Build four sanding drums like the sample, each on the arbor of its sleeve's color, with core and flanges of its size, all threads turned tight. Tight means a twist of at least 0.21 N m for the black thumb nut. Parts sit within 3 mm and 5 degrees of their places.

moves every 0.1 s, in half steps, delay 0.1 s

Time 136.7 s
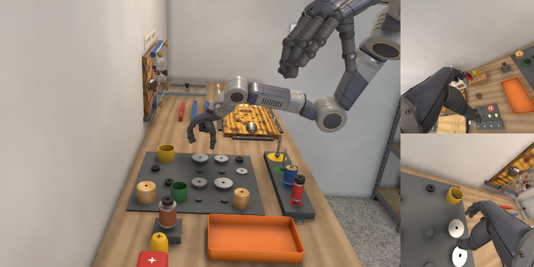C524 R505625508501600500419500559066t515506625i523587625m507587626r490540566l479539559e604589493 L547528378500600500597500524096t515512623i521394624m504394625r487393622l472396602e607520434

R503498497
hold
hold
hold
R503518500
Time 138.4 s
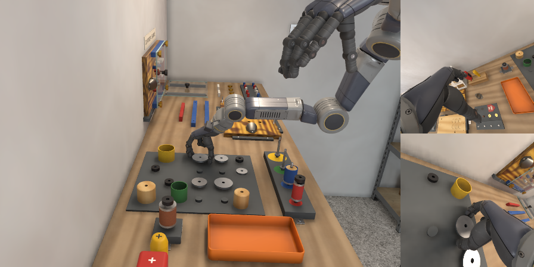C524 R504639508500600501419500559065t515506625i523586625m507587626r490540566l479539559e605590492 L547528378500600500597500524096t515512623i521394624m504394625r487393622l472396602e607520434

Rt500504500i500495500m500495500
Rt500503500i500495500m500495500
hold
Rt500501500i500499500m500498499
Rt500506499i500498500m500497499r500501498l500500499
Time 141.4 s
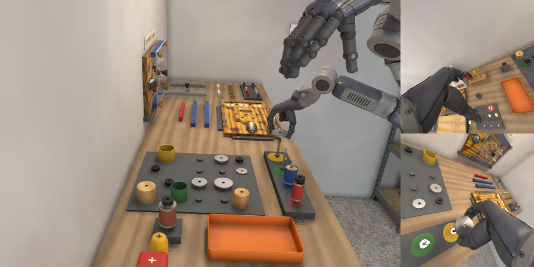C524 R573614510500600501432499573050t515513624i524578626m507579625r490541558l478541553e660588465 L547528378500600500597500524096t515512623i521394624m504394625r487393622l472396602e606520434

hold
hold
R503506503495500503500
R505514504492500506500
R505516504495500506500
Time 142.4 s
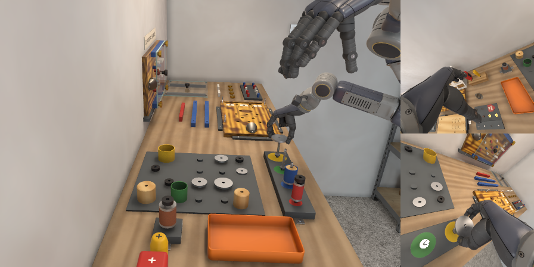C524 R573620511496600497432500573050t515513624i524578626m507579625r490541558l478541553e663587462 L547528378500600500597500524096t515512623i521394624m504394625r487393622l472396602e606520434

R504550498
R503552500
R501540498
R501526498
R503512500
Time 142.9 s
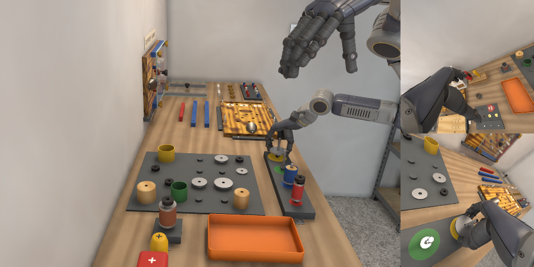C524 R573632511497600497432500573050t515513624i524578626m506578625r490541558l478541553e665585461 L547528378500600500597500524096t515512623i521394624m504394625r487393622l472396602e606520434

R503506500
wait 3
Rt500503500i499498500m500499500
R501496498t501500500i500499500m500499500
Rt500498500i500502500m500502500
R503492500t500497500i500503500m500503500
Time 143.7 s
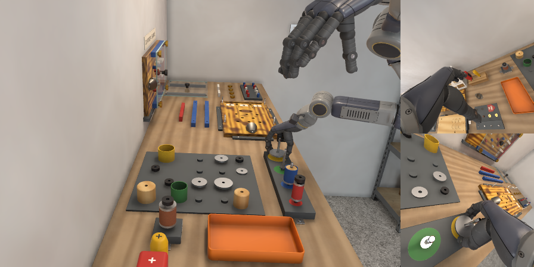C524 R573634511497600497432500573051t515513624i524578626m506579625r490541558l478541553e665585461 L547528378500600500597500524096t515512623i521394624m504394625r487393622l472396602e606520434

R503472500t500497500i500504500m500504500
R501448498t500493500i500509500m500508500r500500502l500500501
R500422497500498500500l501498503
R495408493500494500500t500496500
R468424479500488500500r500500502l500500502
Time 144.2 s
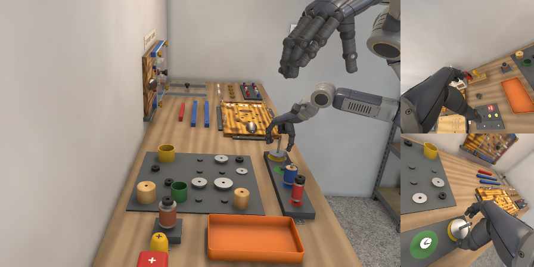C524 R573623511496600497432500573066t515506624i524587626m506587625r490541560l478540554e664586462 L547528378500600500597500524096t515512623i521394624m504394625r487393622l472396602e606520434

R438452462501482498500r500500502l500500502
R419472454501480498500r500500502
R414484450500480500500r500500502l500500502
R412490449500480500500r500500502
R414490448502480501500r500500502l501500502
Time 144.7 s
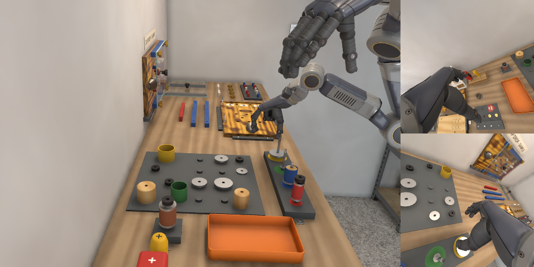C524 R556610501497600497421500561069t515505624i524589626m506588625r490541563l478539558e648594475 L547528378500600500597500524096t515512623i521394624m504394625r487393622l472396602e606520434

R412488446502480501500r500500502l501500501
R412490446500480500500
R414490448500480500500r500499501
R414490448502480501500
R414488448502480501500r500499501e412482526
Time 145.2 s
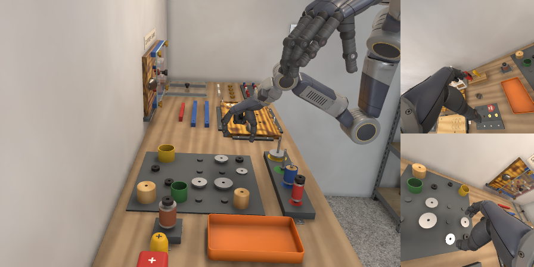C524 R531608487499600498411500545069t515505624i524589626m506588625r490541565l479540559e624595485 L547528378500600500597500524096t515512623i521394624m504394625r487393622l472396602e607520434

R414488448500480500500
R412488449500480500500
R412488446500478503500
R412488446500480503500
R414490448500480500500
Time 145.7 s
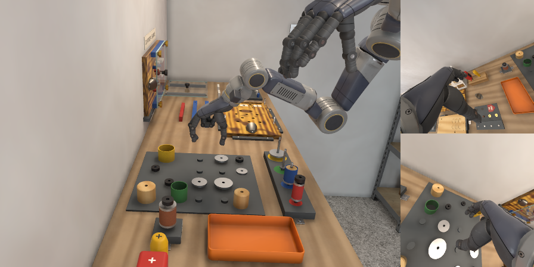C524 R507606473500600499404500527069t515505624i524589626m506588625r490540566l479540559e600588489 L547528378500600500597500524096t515512623i521394624m504394625r487393622l472396602e607520434

R414488448500480500500
R414488448500480503500
R412488446500480503500
R414490448500480503500
R423490452500482503500
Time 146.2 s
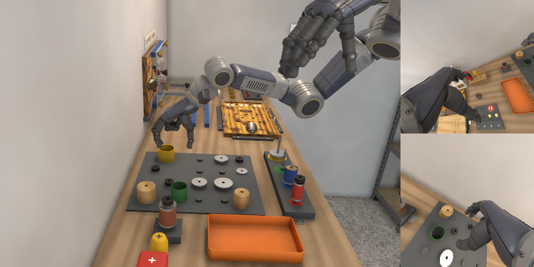C524 R482603458501600500400501509069t515505624i524589626m506588625r490540566l479540559e579573485 L547528378500600500597500524096t515512623i521394624m504394625r487393622l472396602e607520434

R435492460499484502500
R454494470499488502500
R473496483500494503500
R489498491
R500496497499498502500
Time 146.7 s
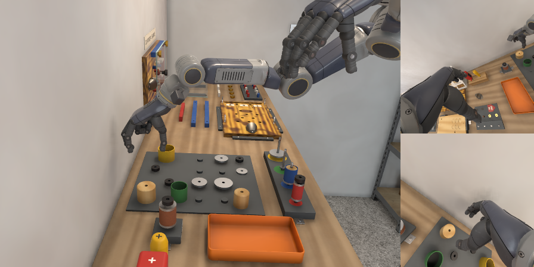C524 R466602449500600500400500496069t515505624i524589626m506588625r490540566l479540559e566557477 L547528378500600500597500524096t515512623i521394624m504394625r487393622l472396602e607520435

hold
hold
hold
hold
R504502498 L504504498
R504514498e497510500 L504514498e497516497
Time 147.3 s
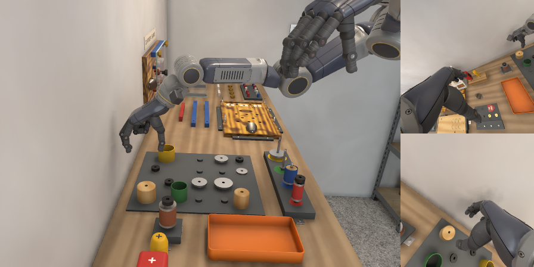C524 R465601449500600500400500495069t515505624i524589626m506588625r490540566l479540559e566557476 L547528378500600500597500524096t515512623i521394624m504394625r487393622l472396602e607520434

R504530498e496526502 L504530498e497532497
R503544500e496538499 L503544497e497544497
R503550500e498540496 L501552498e498550499
R504548498e498538496 L503550500e498548499
R504540498e498536496 L504542498e498542499
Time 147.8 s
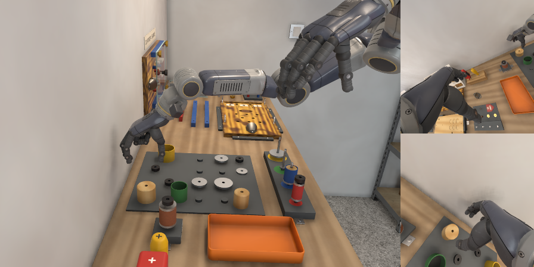C524 R465611449500600500400500495069t515505624i524589626m506588625r490540566l479540559e566565477 L547538378500600500597500524096t515512623i521394624m504394625r487393622l472396602e607530435

R506536499e498536496 L504538498e497540497
R506534499e497534497 L504534498e497538497
R503530500e497532497 L504530498e495534496
R503518500e496526499 L503520500e495524496
hold
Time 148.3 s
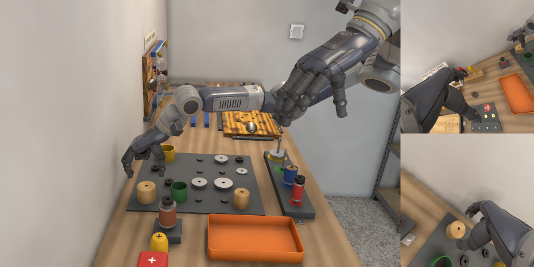C524 R465622449500600500400500495069t515505624i524589626m506588625r490540566l479540559e566576477 L547548378500600500597500524096t515512623i521394624m504394625r487393622l472396602e607540435

hold
hold
hold
L503500497
R503506500t500501500i500501500
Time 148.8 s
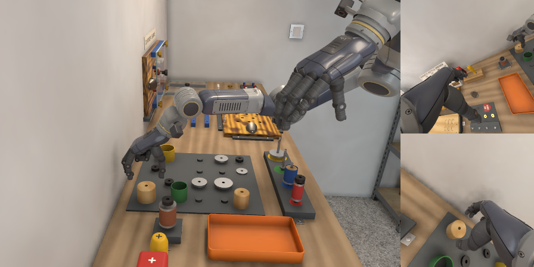C524 R465623449500600500400500495069t515505624i524589626m506588625r490540566l479540559e566578477 L548549378500600500597500524096t515512623i521394624m504394625r487393622l472396602e607542435

R503520500t500506500i500499500m500497500r500500499l500500499
R504536498t500503500r500501500l500499500
R504544498t500503500i500497500r500501500
R506542499502500501500t500502500i499500500r500500501
R506528499t500507500i500498500m500497500r500500498l501501499
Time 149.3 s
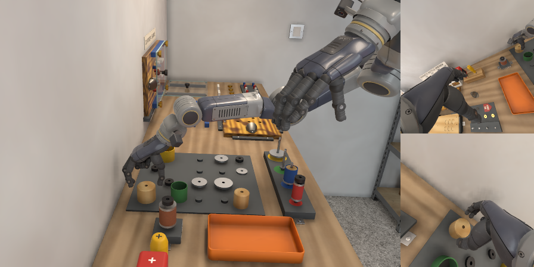C524 R465630449500600500400500495063t515508624i524587626m506586625r490541566l478539559e566578476 L547549378500600500597500524096t515512623i521394624m504394625r487393622l472396602e607542434

R504514498t500501500i500501500m500499500r500499500l501500500
Rt499498500i500498500
Rm500501500r500500501l500500501
Rm500501500
Rt500499500
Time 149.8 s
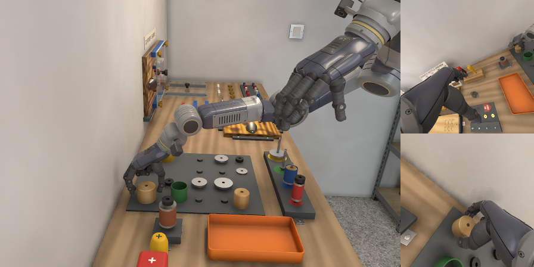C524 R465634449500600500400500495061t515509624i523585626m506585625r490540566l479539559e567579475 L547549378500600500597500524096t515512623i521394624m504394625r487393622l472396602e607542434

Rt500508500i500494500m500492500
Rt500511500i500489500m500489500
R504496498t500501500i500498500m500499500
R504494498t500504499i500499499m500499499r500500499l500500499
Rt501510499i500498499m500496499r500500497l500500497
Rt501516498i500493499m500492499l501500497
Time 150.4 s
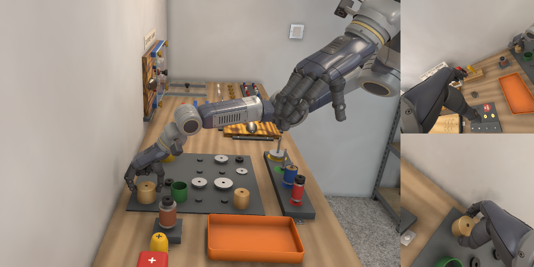C524 R465634449499600500400500495051t515514624i523580626m506580625r490540566l479539559e567579475 L547549378500600500597500524096t515512623i521394624m504394625r487393622l472396602e607542434

Rr500500497
Rt501514498i499492499m500491498r500500497l501501498
Rl501500498
Rr500500497l500500498
Rr500500497l500500498
R504496501
